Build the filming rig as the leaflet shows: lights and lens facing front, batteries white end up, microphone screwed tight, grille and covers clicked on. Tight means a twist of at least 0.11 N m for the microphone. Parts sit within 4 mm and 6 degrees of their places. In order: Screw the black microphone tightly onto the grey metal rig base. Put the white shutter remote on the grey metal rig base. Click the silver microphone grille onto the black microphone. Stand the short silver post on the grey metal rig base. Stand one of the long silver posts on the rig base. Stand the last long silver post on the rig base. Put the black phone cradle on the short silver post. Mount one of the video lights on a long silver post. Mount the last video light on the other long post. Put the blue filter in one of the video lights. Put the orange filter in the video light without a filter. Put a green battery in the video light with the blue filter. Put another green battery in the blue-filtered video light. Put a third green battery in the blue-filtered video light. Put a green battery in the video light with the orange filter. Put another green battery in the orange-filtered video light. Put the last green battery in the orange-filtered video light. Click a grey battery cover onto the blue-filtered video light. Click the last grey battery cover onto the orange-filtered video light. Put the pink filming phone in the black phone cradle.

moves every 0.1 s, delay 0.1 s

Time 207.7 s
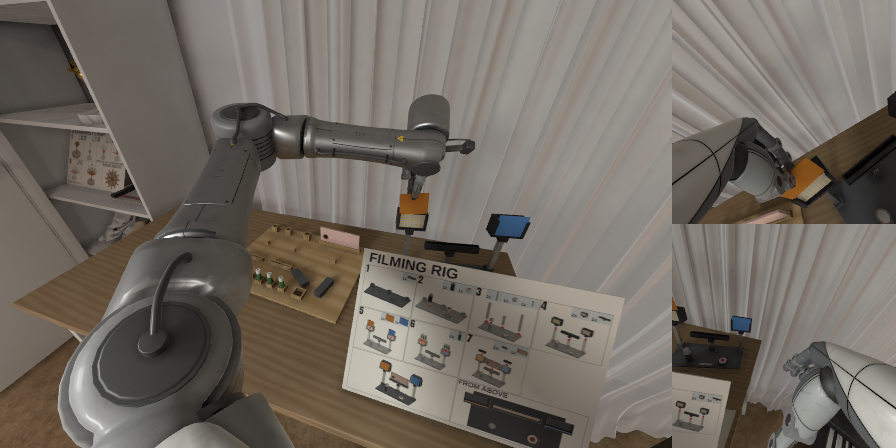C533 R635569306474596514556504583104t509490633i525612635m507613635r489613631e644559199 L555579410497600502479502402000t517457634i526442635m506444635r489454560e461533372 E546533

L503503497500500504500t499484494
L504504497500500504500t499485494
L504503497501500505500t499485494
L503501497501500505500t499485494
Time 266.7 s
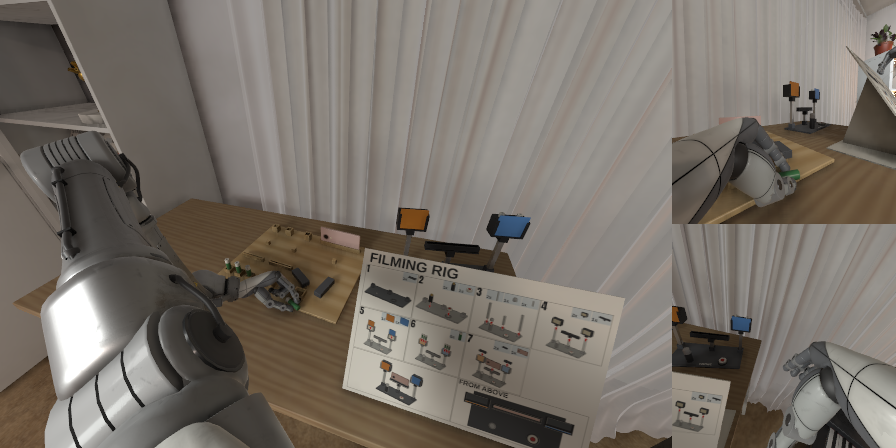C533 R635569306474595514556504583104t509490633i525612635m507613635r489613631e645559199 L472644372571567480441542432000t517461634i517437635m507453573r489456564e403539348 E546533

Lt501485495m500500497
Lt501485495m500500497r500499498
Lt501485495m500499498
Lt501485495r500498499
L500496498t501485495m499499499
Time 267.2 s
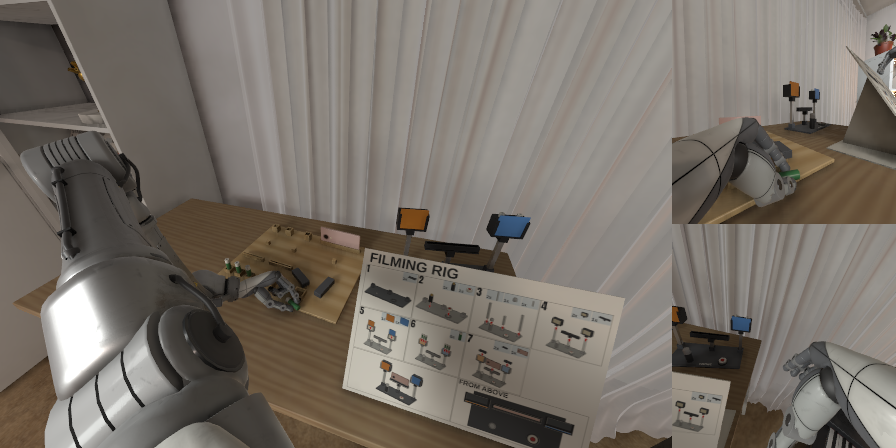C533 R635569306474595514556504583104t509490633i525612635m507613635r489613631e645559199 L472644372571567480441542432001t517461634i517437635m507452568r489454560e403539348 E546533

L500491498t501485495
L500485499t501485495
L500482499t501485495
L500481499t502485495i503515495
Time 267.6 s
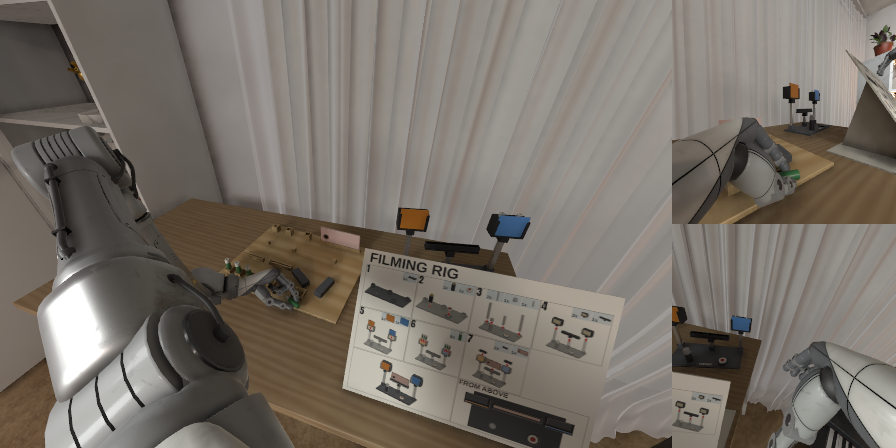C533 R635569306474595514556504583104t509490633i525612635m507613635r489613631e645559199 L472640372571567480440542432001t517461634i517437635m507451568r489453560e402535346 E546533

L500483498t502485495
L500488498t501485495
L500494499t502485495
L500498499t502485495
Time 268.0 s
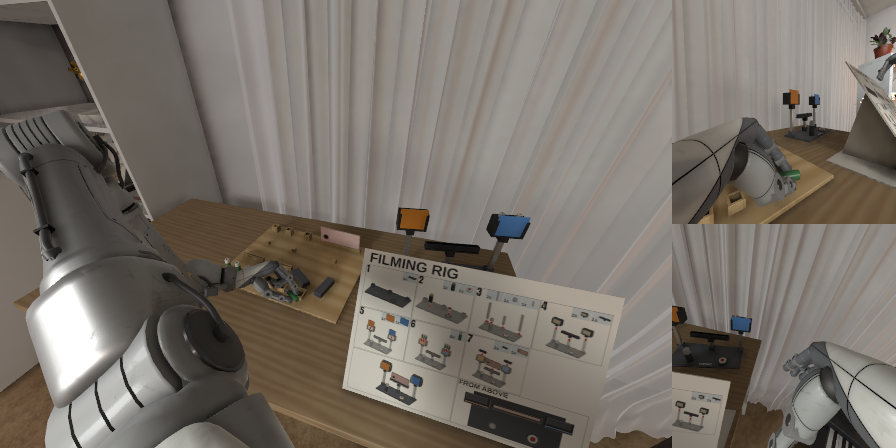C533 R635569306474595514556504583104t509490633i525612635m507613635r489613631e645559200 L472634372571568480440542432001t517461634i518437636m507451568r489453560e401531343 E546533

Lt502485495
hold
L500496501
L500491506
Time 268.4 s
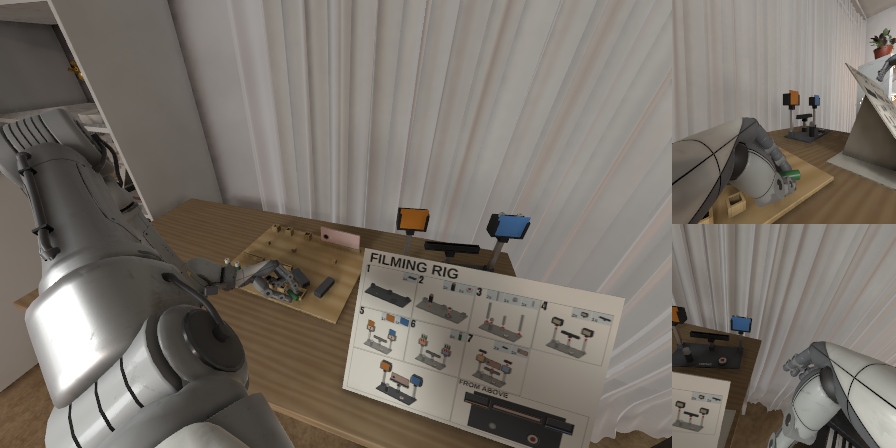C533 R635569306474595514556504583104t509490633i525612635m507613635r489613631e645559199 L472633372571567480441542432001t517461634i518437636m507451568r489453560e401531343 E546533

L500489515502501500500
L500492523504502501500
L501496527508504503500
L502498526513506505500
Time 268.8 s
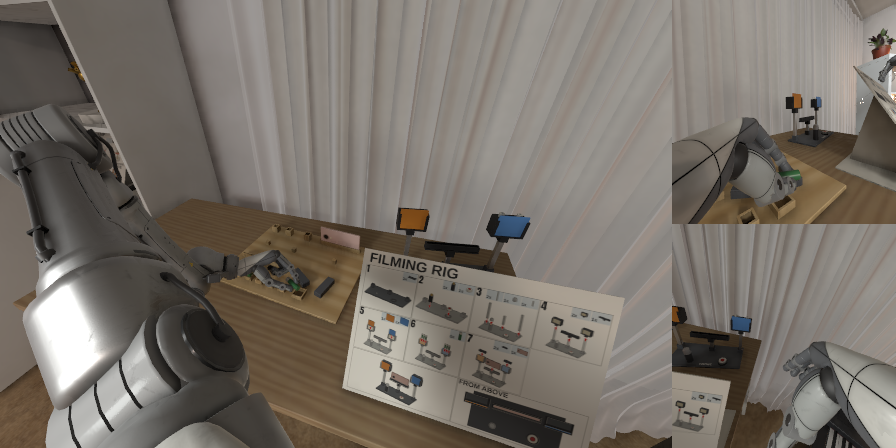C533 R635569306474595514556504583104t509490633i525612635m507613635r489613631e645559199 L472630381569570481437545436001t517461634i518437636m507451568r489453560e401530343 E546533

L501498523516507506500
L501498520517508507500
L501499518517508507500
L501499517517508506500
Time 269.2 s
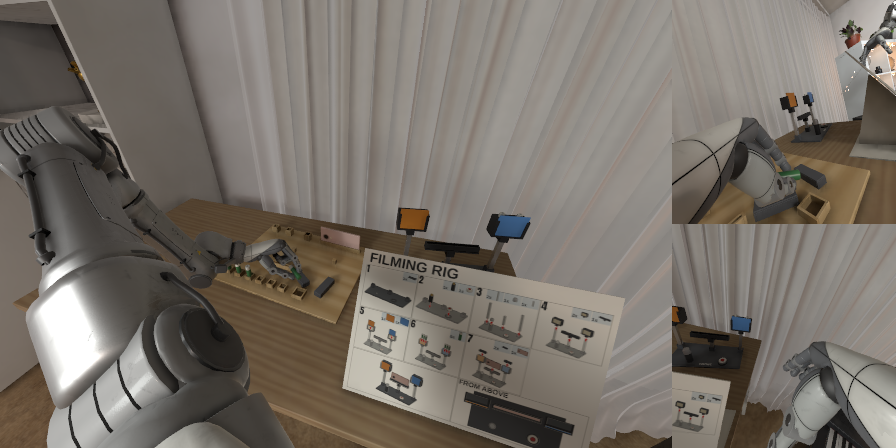C533 R635569306474595514556504583104t509490633i525612635m507613635r489613631e645559199 L473630391561579491427551455001t517461634i518437636m507451568r489453560e402531344 E546533

L501499516516508506500
L501499515516508506500
L501499514517508506500
L501499514517508506500
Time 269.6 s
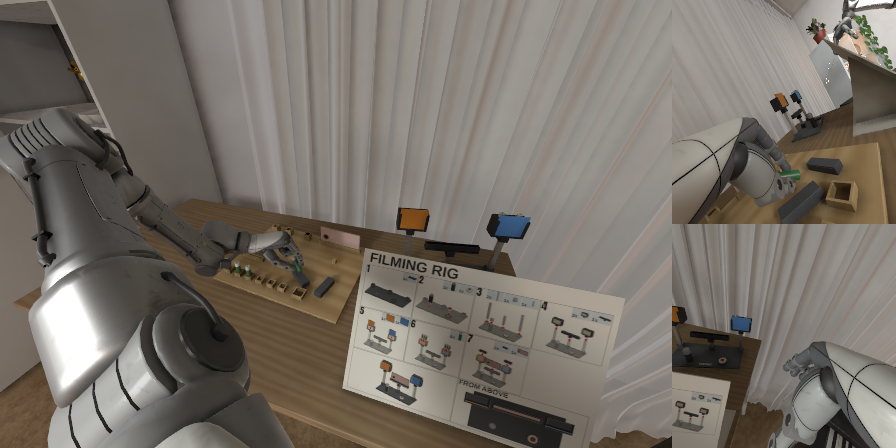C533 R635569306474595514556504583104t509490633i525612635m507613635r489613631e645559199 L473631398554584502419553474001t517461634i518437636m507451568r489453560e402532345 E546533

L501499514517507507500
L501499513516508507500
L501499513516508506500
L501499514516508506500
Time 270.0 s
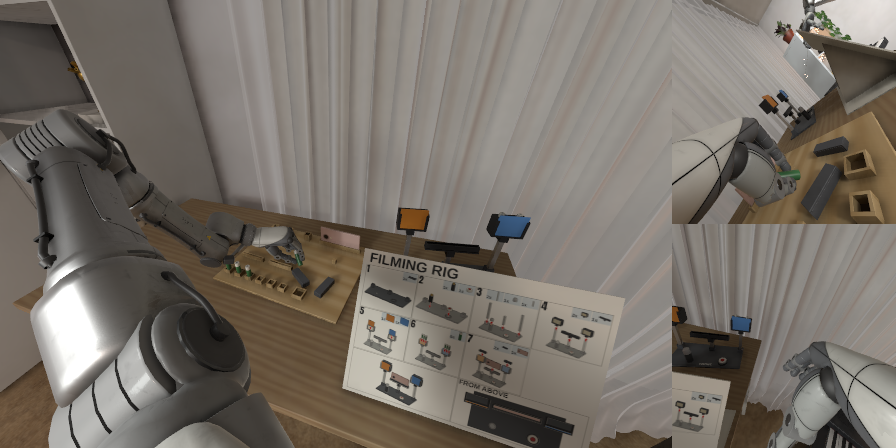C533 R635569306474595514556504583104t509490633i525612635m507613635r489613631e645559199 L473631405547587518412548499001t517461634i518437636m507451568r489453560e403533346 E546533

L501500514517508506500t504484495i501514495
L501500513517508507500
L500500513516508507500
L500500514516508506500
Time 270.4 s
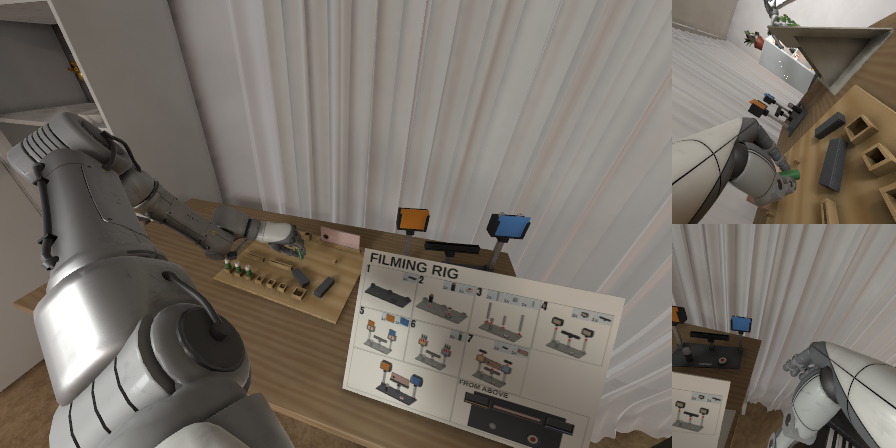C533 R635569306474595514556504583104t509490633i525612635m507613635r489613631e645559199 L473631413542585534409537520001t517461634i517437636m507451568r489453560e404534347 E546533

L501500515516508506500
L501501515517508506500
L500501516517508507500
L500500516516508506500
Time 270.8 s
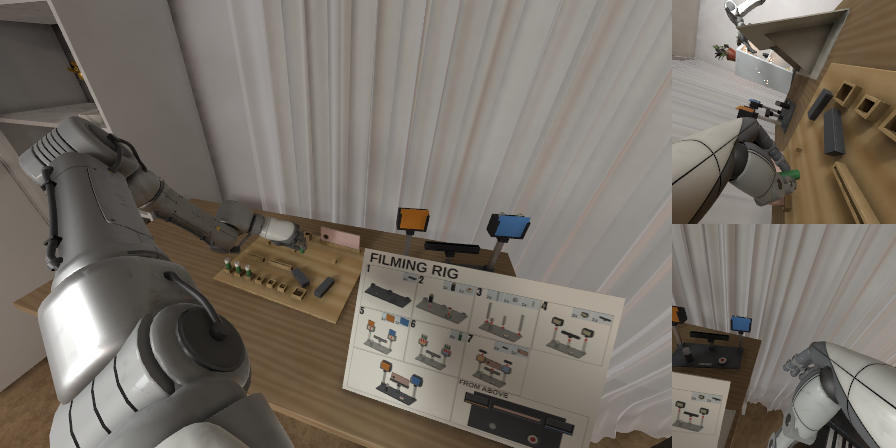C533 R635569306474595514556504583104t509490633i525612635m507613635r489613631e645559199 L473632420539578548410522538001t517461634i517437636m507451568r489453560e405536349 E546533

L500500518516508506500
L500501520516508506500
L500502524515507506500
L501504527511505504500
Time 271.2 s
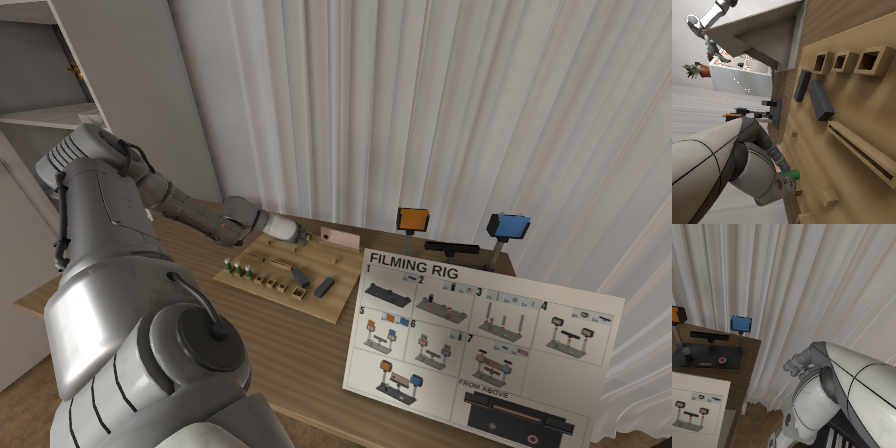C533 R635569306474595514556504583104t509490633i525612635m507613635r489613631e645559199 L474632430539569560414505551001t517461634i517437636m507451568r489453560e407540352 E546533

L501506525506502502500
L500510517
L500508508
L500504501
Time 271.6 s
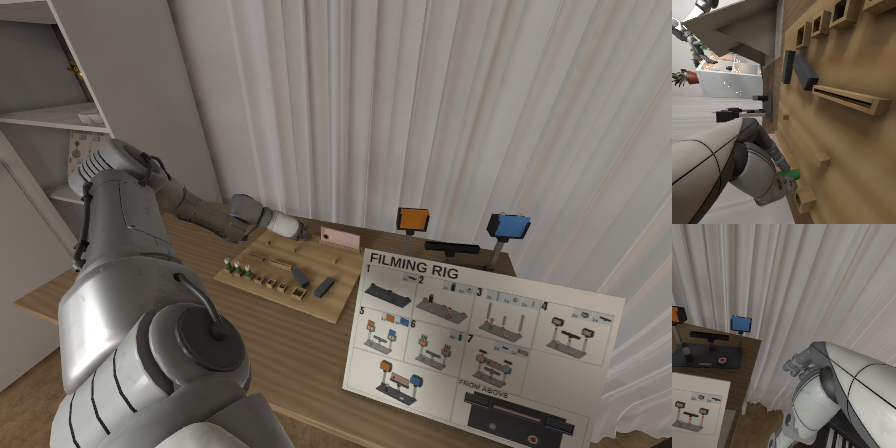C533 R635569306474596514556504583104t509490633i525612635m507613635r489613631e645559199 L474636438540567563415501553001t517461634i517437636m507451568r489453560e410546356 E546533

hold
hold
hold
L500500498
L500502498
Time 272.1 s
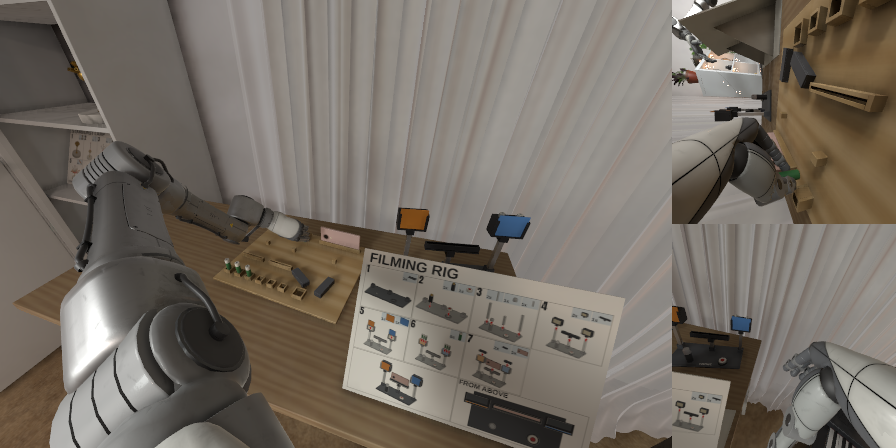C533 R635569306474595514556504583104t509490633i525612635m507613635r489613631e645559199 L474636438539567563415500553001t517461634i517437636m507451568r489453560e410546356 E546533

L500503498
L499503498
L499503498
L500504498
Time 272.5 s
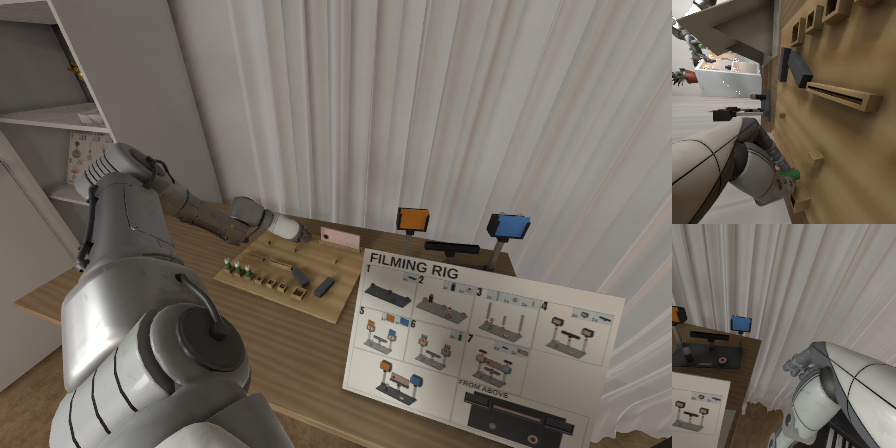C533 R635569306474595514556504583104t509490633i525612635m507613635r489613631e645559199 L474637438539567563415500553001t517461634i517437636m507451568r489453560e411547356 E546533

L500504498
L500504498
L500503498
L500503498
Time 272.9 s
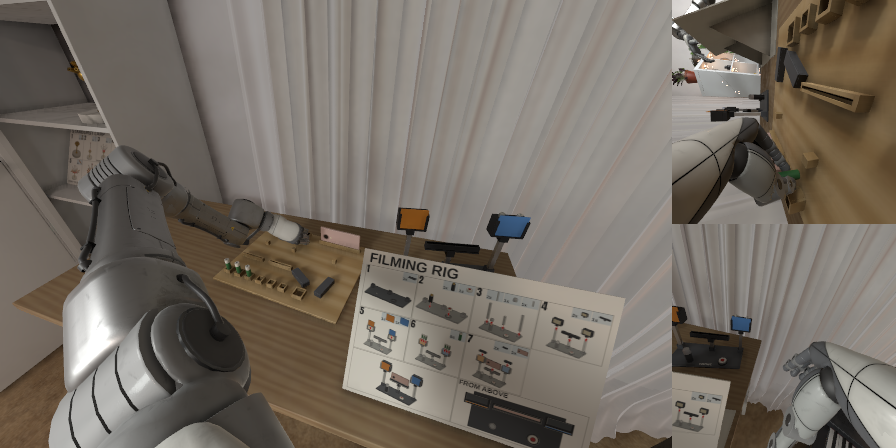C533 R635569306474595514556504583104t509490633i525612635m507613635r489613631e645559199 L474640438539567563415501553001t517461634i517437636m507451568r489453560e411549357 E546533

L499503498
L499503498
L500503498
L500502498
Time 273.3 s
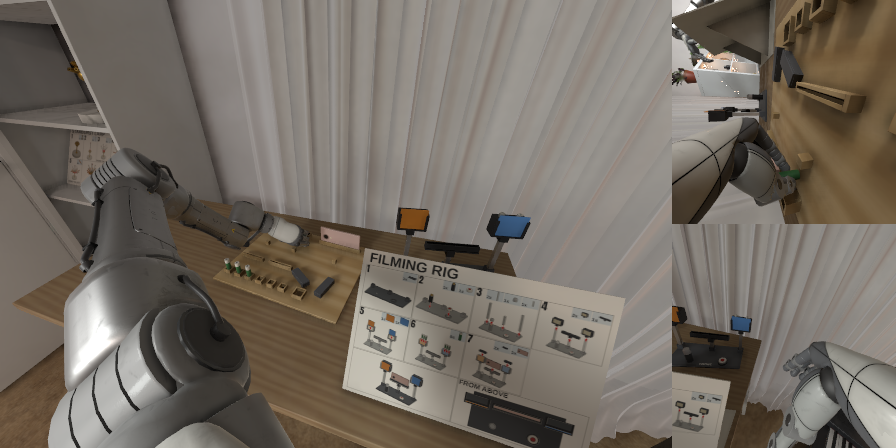C533 R635569306474595514556504583104t509490633i525612635m507613635r489613631e645559199 L474641438539567563415500553001t517461634i517437636m507451568r489453560e411549357 E546533

L500499498
hold
hold
hold
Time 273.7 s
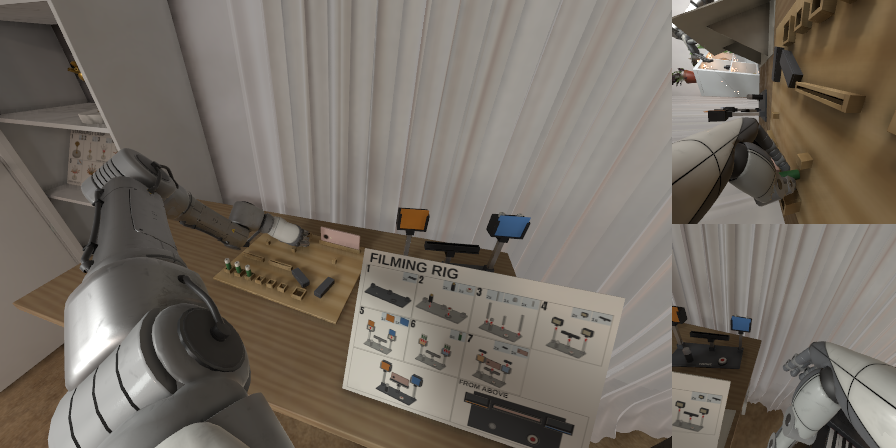C533 R635569306474595514556504583104t509490633i525612635m507613635r489613631e645559199 L474641438539567563415500553001t517461634i517437636m507451568r489453560e411549357 E546533

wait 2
Lt504485495i502513495
Lt502493498i501507498
Lt500501500i500501500
Li500499500
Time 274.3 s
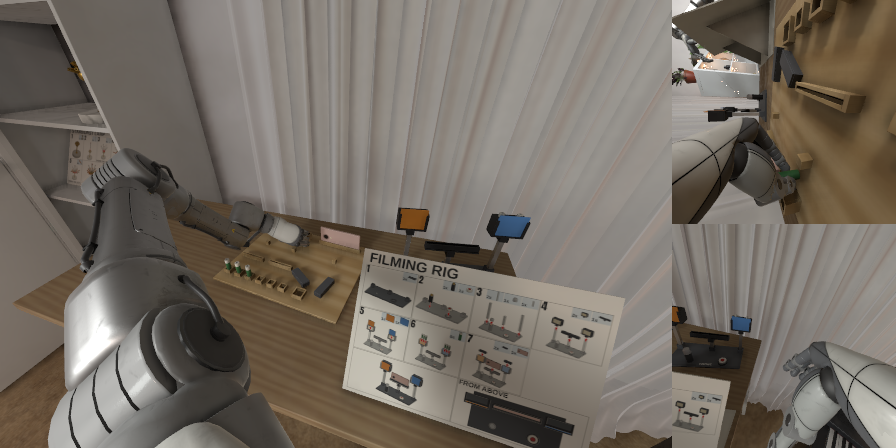C533 R635569306474595514556504583104t509490633i525612635m507613635r489613631e645559199 L474641438539567563415500553001t517461634i517436636m507451568r489453560e411549357 E546533

hold
Lt500500499i500499500
Lt500501500i500499500
Lt499505500i499495500m500500501r500501501
Lt499508500i499492499m500501505r500502505
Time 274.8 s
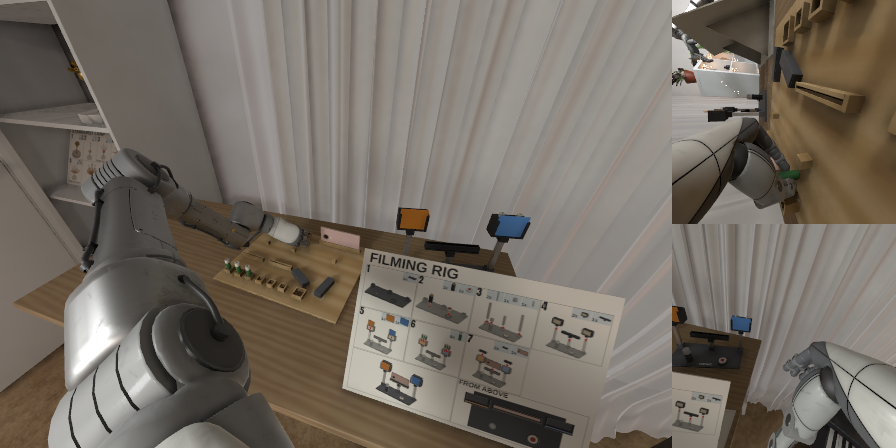C533 R635569306474595514556504583104t509490633i525612635m507613635r489613631e645559199 L474641438539567563415500553005t516464634i517434636m507451568r489453560e411549357 E546533

Li499494500m500501504r500503507
Lm500501507r500502507
Lm500500505r500501505
Lm500499504r500500504
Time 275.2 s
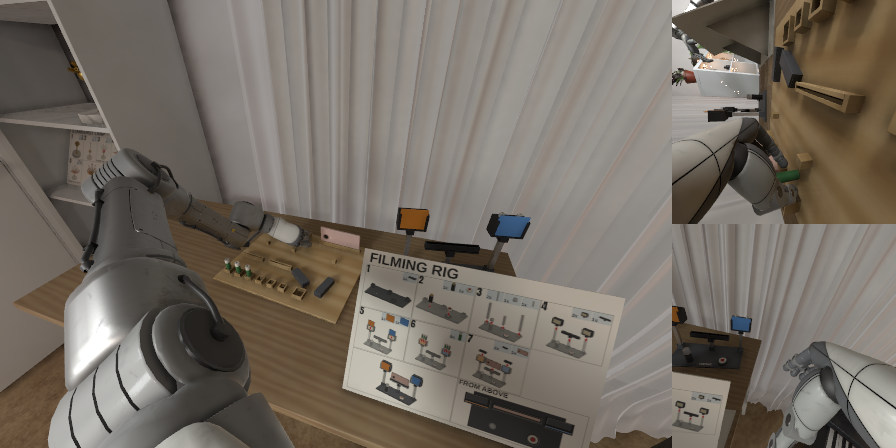C533 R635569306474595514556504583104t509490633i525612635m507613635r489613631e645559199 L474641438539567563415500553015t515471634i516426636m507453574r489456568e411549357 E546533

Lm500500502
Lm500500502r500500501
Lm500500502
Lm500500502
Lm500500502
Lm500500502
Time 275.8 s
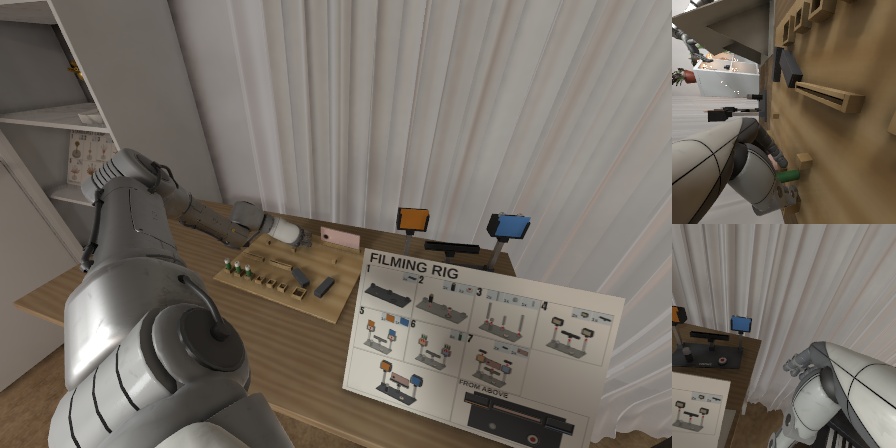C533 R635569306474595514556504583104t509490633i525612635m507613635r489613631e645559199 L474641438539567563415500553015t515471634i516426636m507453579r489456571e411549357 E546533

L499497496
L497493493
L493488488
L491483484
L491478484
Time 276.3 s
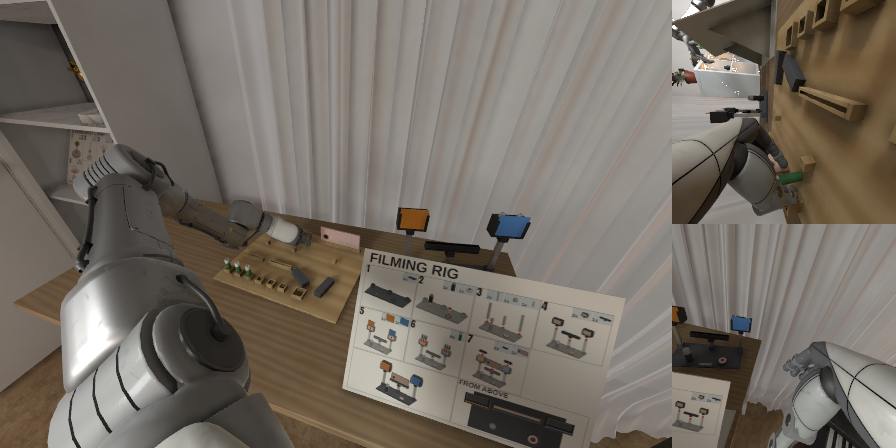C533 R635569306474595514556504583104t509490633i525612635m507613635r489613631e645559199 L472638435539567563415500553015t515471634i516427636m507453580r489456571e408544354 E546533

L493473487500501500500
L496474491
L499479495
L500487498
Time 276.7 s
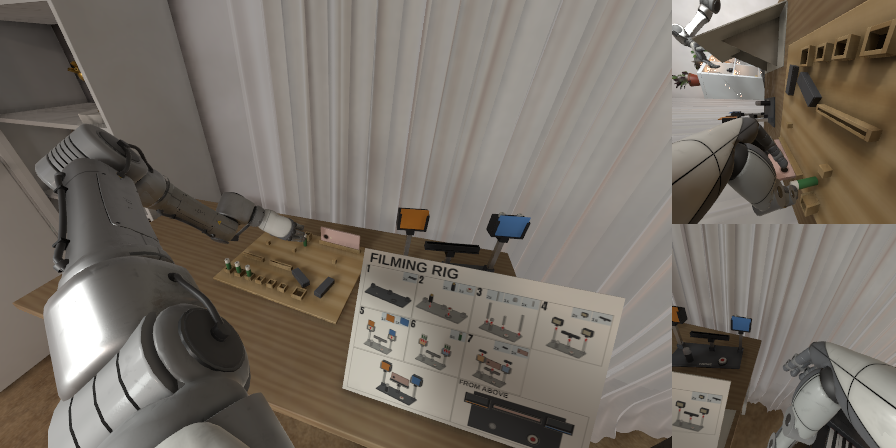C533 R635569306474595514556504583104t509490633i525612635m507613635r489613631e645559199 L469628431539567563415500553015t515471634i516427636m507453580r489456571e405536350 E546533

hold
hold
hold
L501499500501499500500
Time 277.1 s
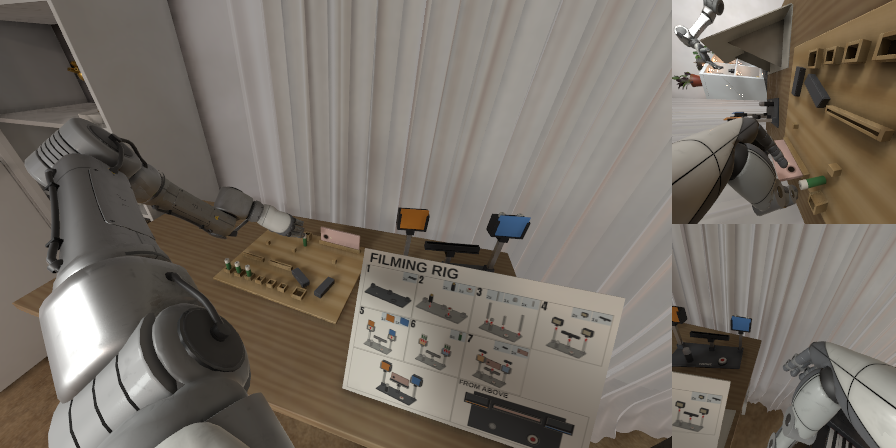C533 R635569306474595514556504583104t509490633i525612635m507613635r489613631e645559199 L469626431540567563415500553015t515471634i516427636m507453580r489456571e405536349 E546533

L505497506502497499500
L512493516504494498500
L519489527506490497500
L525485535507486497500
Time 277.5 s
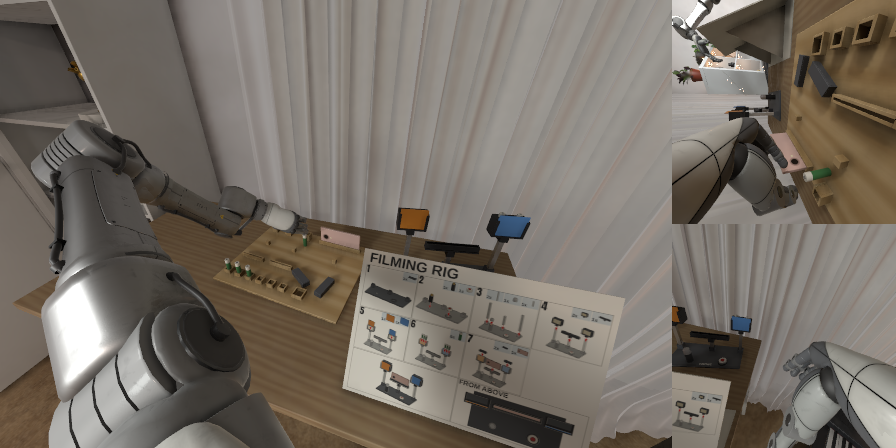C533 R635569306474596514556504583104t509490633i525612635m507613635r489613631e645559199 L474624439536563569411500546015t515471634i516427636m507453580r489456571e407538351 E546533

L529484539506483497500
L531486537503480498500
L534491529498480499500e519516517
L537497515492482501500e522516519
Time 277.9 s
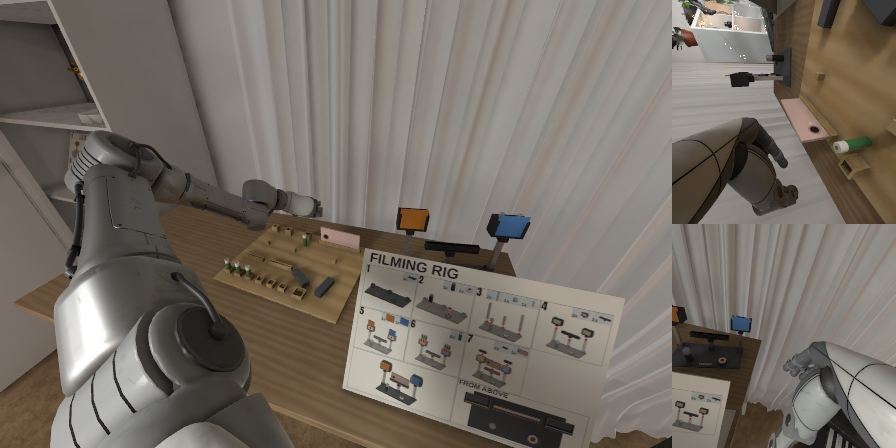C533 R635569306474596514556504583104t509490633i525612635m507613635r489613631e645559199 L485619455519560578402502522015t515471634i516427636m507453580r489456571e412543356 E546533

L531503505485483503500e522514517
L505509500479481503500e516513513
L475511500474477502500e509506506
L459512494471476500500e505504504
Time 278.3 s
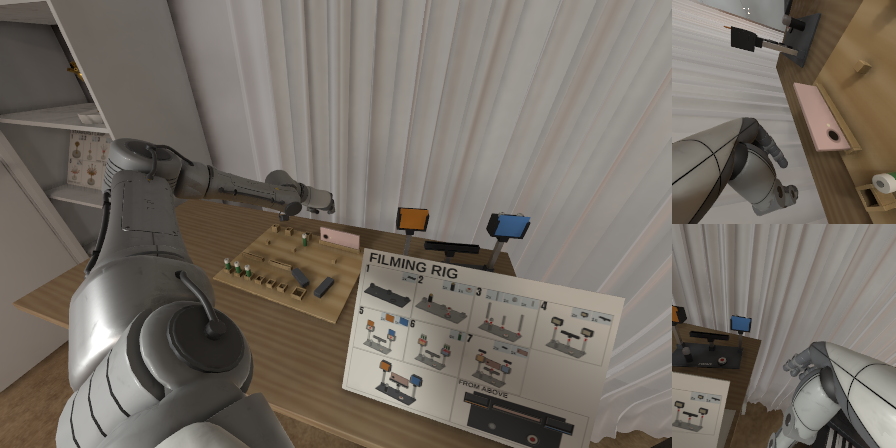C533 R635569306474595514556504583104t509490633i525612635m507613635r489613631e644559199 L486623457497580560400501494015t515471634i516427636m507453580r489456571e416545360 E546533

L464508486470478497500e504503503
L475504478471482495500e504502503
L486498475473487494500
L493494476477491493500
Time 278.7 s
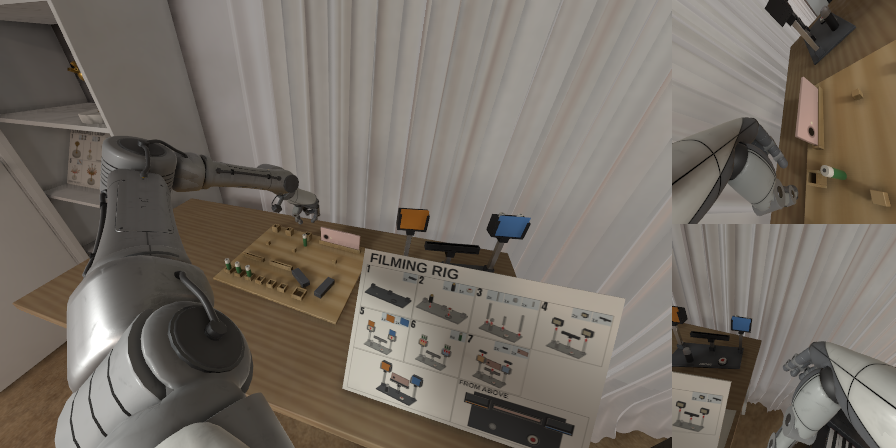C533 R635569306474596514556504583104t509490633i525612635m507613635r489613631e645559199 L475627448492597522405499469015t515471634i516427636m507453580r489456571e415543359 E546533

L498492479481494493500
L501493483486496494500
L501494489492498496500
L501496494496499498500
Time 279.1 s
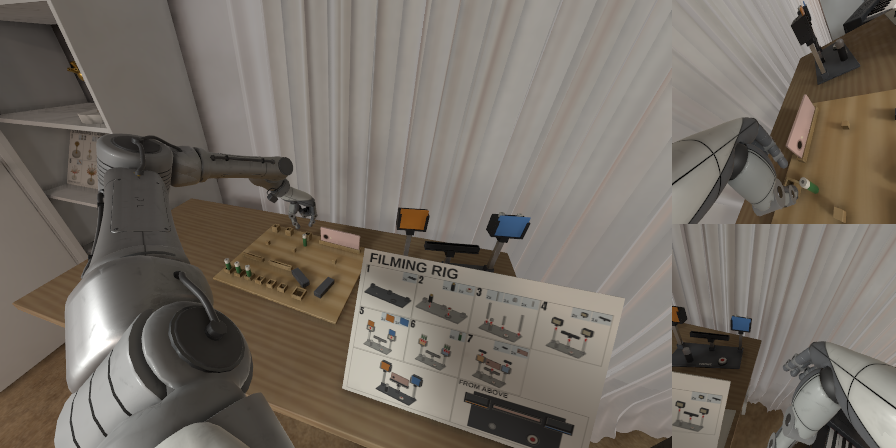C533 R635569306474595514556504583104t509490633i525612635m507613635r489613631e645559199 L475624441499600501407500463015t515471634i516427636m507453580r489456571e415542358 E546533

hold
hold
hold
L499511498501501500500
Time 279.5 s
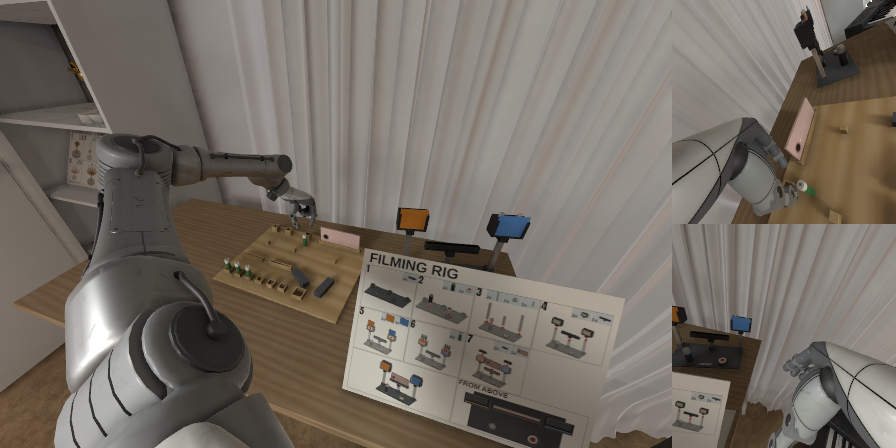C533 R635569306474595514556504583104t509490633i525612635m507613635r489613631e644559199 L475624441500600500407500462015t515471634i516427636m507453580r489456571e415543358 E546533

L497522497
L498526497
L499520498
L500511498
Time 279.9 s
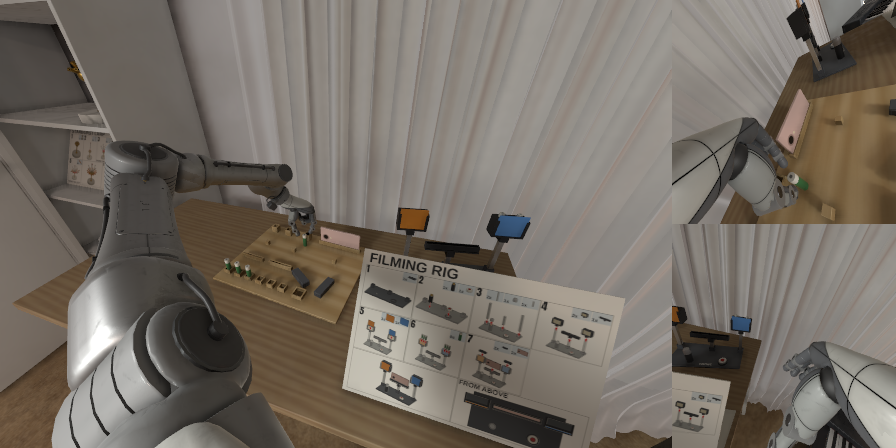C533 R635569306474596514556504583104t509490633i525612635m507613635r489613631e645559199 L475633440500600500407500463015t515471634i516427636m507453580r489456571e416547360 E546533

hold
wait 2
Lt500499500i500504499
Lt501496500i501507499
Li501506500
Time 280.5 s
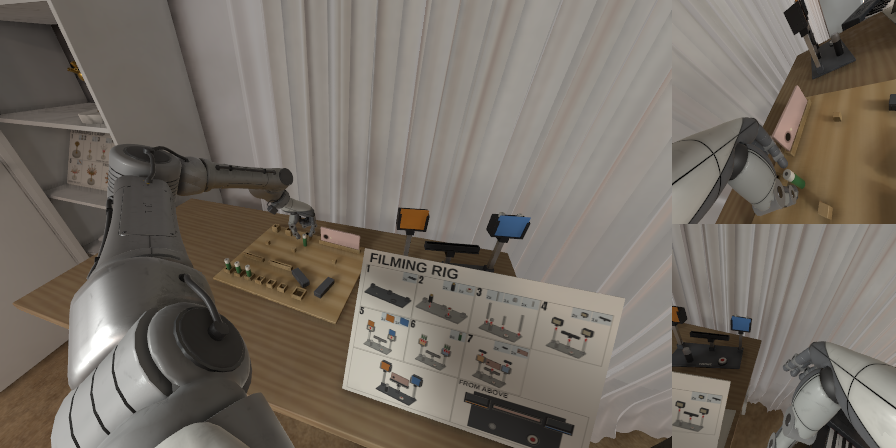C533 R635569306474595514556504583104t509490633i525612635m507613635r489613631e644559199 L474634440500600500407500463013t515471634i516429635m507453580r489456571e416547360 E546533

Lt500497500i500504500
Lt500497500i500504500
Lt500497500i500505500
Lt501497500
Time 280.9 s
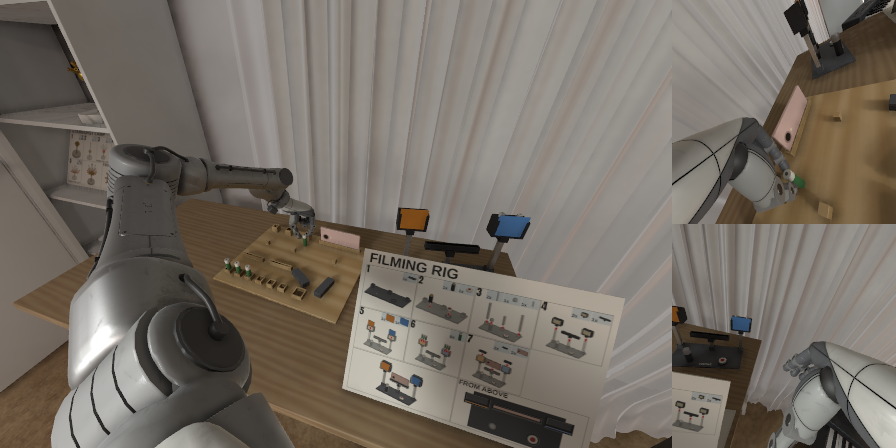C533 R635569306474595514556504583104t509490633i525612635m507613635r489613631e644559199 L474634440500600500407500463006t516466634i517435635m507453580r489456571e416547360 E546533

Lt501497500i501505500
Lt499500500i500502499
Lt500495499i501506498m500500499r500500499
Lt501490497i502510496m500500496r500500497
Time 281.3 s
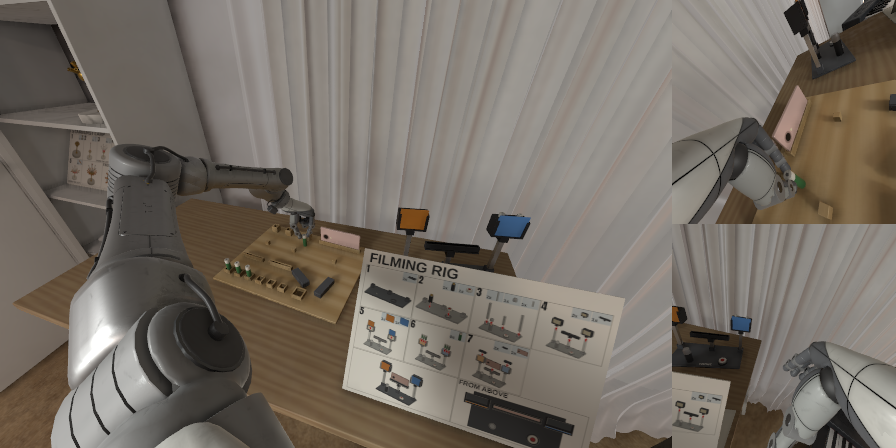C533 R635569306474595514556504583104t509490633i525612635m507613635r489613631e644559199 L474634440500600500407500463004t516466634i517438635m507453580r489456571e416547360 E546533

Lt501487496i502511496r500500497
Lt501487496i502512496m500500497r500500497
Lt501488496m500500497r500500497
Lt501488497m500500497r500500497
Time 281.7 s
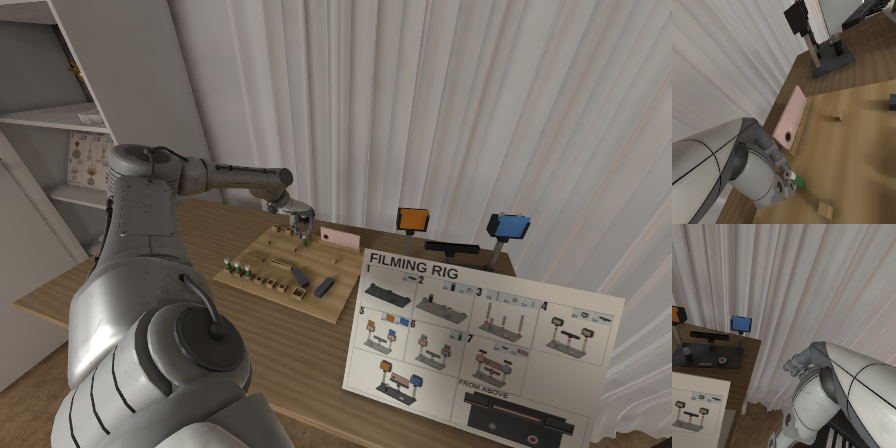C533 R635569306474595514556504583104t509490633i525612635m507613635r489613631e644559199 L474634440500600500407500463001t516464634i518439635m507453576r489456567e416547360 E546533

Lt501488496i502513495m500500497r500500497
Lt501487496m500500497r500499497
Lt501487496m500500497r500499497
Lt501487496m500500497
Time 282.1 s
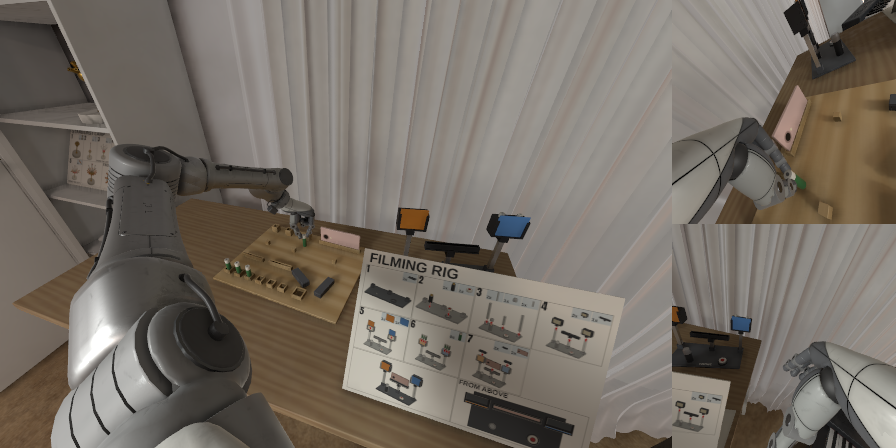C533 R635569306474595514556504583104t509490633i525612635m507613635r489613631e644559199 L474634440500600500407500463001t516464634i518439635m507453572r489456563e416547360 E546533

Lt501487496m500500497r500499498
Lt501487496m500499497
Lt501487496r500499499
L500497498t501487496r500499499
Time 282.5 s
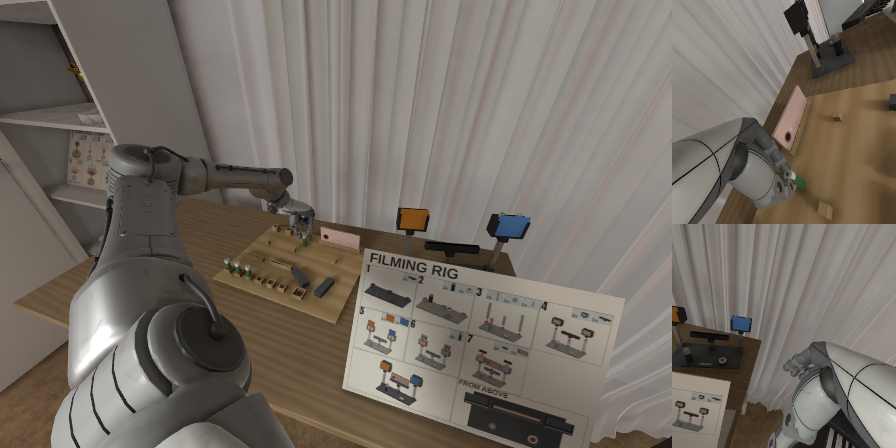C533 R635569306474595514556504583104t509490633i525612635m507613635r489613631e644559199 L474634440500600500407500463002t516464634i518439635m507452568r489454561e416547360 E546533

L500491498
L500485498
L500481498
L500482498
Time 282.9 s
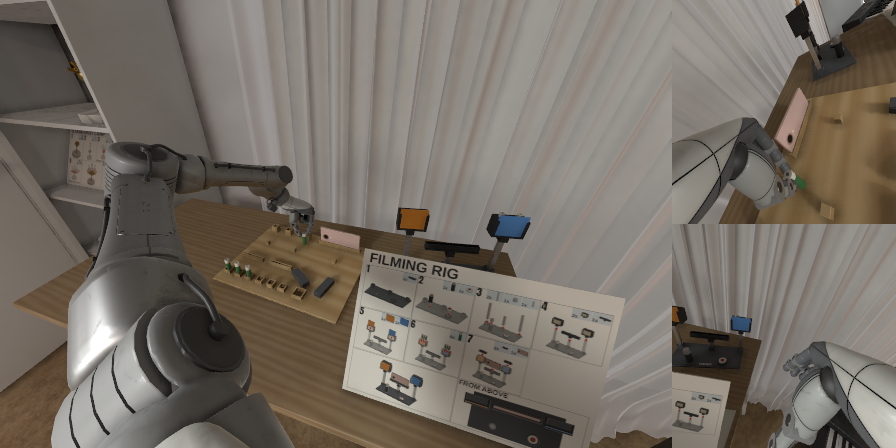C533 R635569306474595514556504583104t509490633i525612635m507613635r489613631e644559199 L474631440500600500407500463002t516464634i518439635m507451568r489453560e415545359 E546533

L500488499
hold
L500498498
hold
